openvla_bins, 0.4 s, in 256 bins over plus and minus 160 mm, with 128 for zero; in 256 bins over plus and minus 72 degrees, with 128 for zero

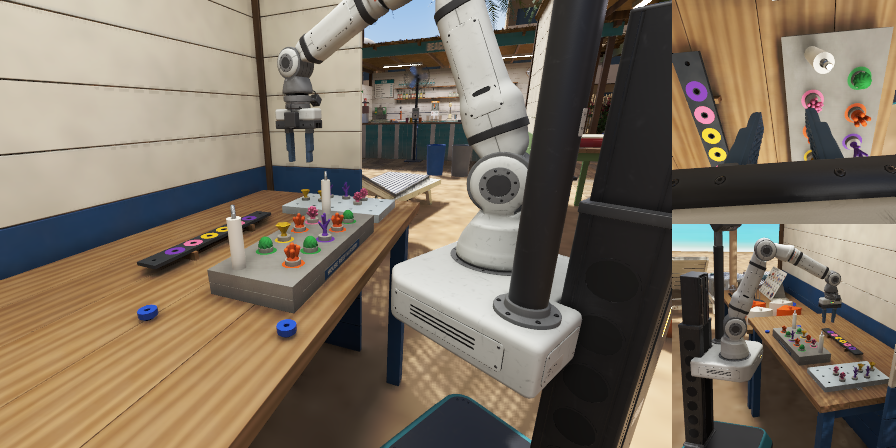R -93 -176 886, 2 95 31, 92 10 -38, 41. Base. Camera 314, -2 -95 -31

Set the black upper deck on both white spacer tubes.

64 159 118 128 128 128 175 128 128 128
